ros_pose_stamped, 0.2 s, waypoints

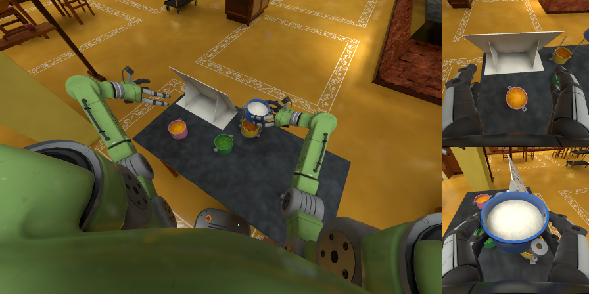R 606 -79 1068, 43 80 -42, 88 -48 -1, 101, tips 19 -60 148, 18 57 147, -18 54 147, -18 -55 147. L 571 407 1135, 71 -41 -57, -50 -86 0, 126, tips 18 74 147, 18 -74 147, -18 -74 147, -18 74 147. Base. Camera 98 14 1602, 47 9 -88, 19 -98 0
right_pose: {position: {x: 0.6065, y: -0.0788, z: 1.0679}, orientation: {x: -0.727, y: -0.427, z: -0.462, w: 0.277}}
right_gripper: {position: 0.1013}
right_thumb: {thumb_x: 0.0186, thumb_y: -0.0600, thumb_z: 0.1479}
right_index: {index_x: 0.0184, index_y: 0.0573, index_z: 0.1471}
right_middle: {middle_x: -0.0184, middle_y: 0.0540, middle_z: 0.1473}
right_ring: {ring_x: -0.0184, ring_y: -0.0553, ring_z: 0.1472}
left_pose: {position: {x: 0.5714, y: 0.4067, z: 1.1350}, orientation: {x: 0.857, y: -0.230, z: 0.445, w: 0.121}}
left_gripper: {position: 0.1261}
left_thumb: {thumb_x: 0.0184, thumb_y: 0.0740, thumb_z: 0.1466}
left_index: {index_x: 0.0184, index_y: -0.0740, index_z: 0.1466}
left_middle: {middle_x: -0.0184, middle_y: -0.0740, middle_z: 0.1466}
left_ring: {ring_x: -0.0184, ring_y: 0.0740, ring_z: 0.1466}
base: {forward: 0.0000, left: 0.0000, turn_left: 0.000}

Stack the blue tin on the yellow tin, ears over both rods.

right_pose: {position: {x: 0.6355, y: -0.0740, z: 1.0671}, orientation: {x: -0.759, y: -0.362, z: -0.488, w: 0.235}}
right_gripper: {position: 0.0860}
right_thumb: {thumb_x: 0.0185, thumb_y: -0.0205, thumb_z: 0.1460}
right_index: {index_x: 0.0184, index_y: -0.0021, index_z: 0.1354}
right_middle: {middle_x: -0.0184, middle_y: -0.0001, middle_z: 0.1363}
right_ring: {ring_x: -0.0184, ring_y: 0.0021, ring_z: 0.1348}
left_pose: {position: {x: 0.5709, y: 0.4067, z: 1.1353}, orientation: {x: 0.857, y: -0.231, z: 0.445, w: 0.121}}
left_index: {index_x: 0.0184, index_y: -0.0741, index_z: 0.1465}
left_middle: {middle_x: -0.0184, middle_y: -0.0741, middle_z: 0.1465}
left_ring: {ring_x: -0.0184, ring_y: 0.0741, ring_z: 0.1465}
base: {forward: 0.0000, left: 0.0001, turn_left: 0.000}
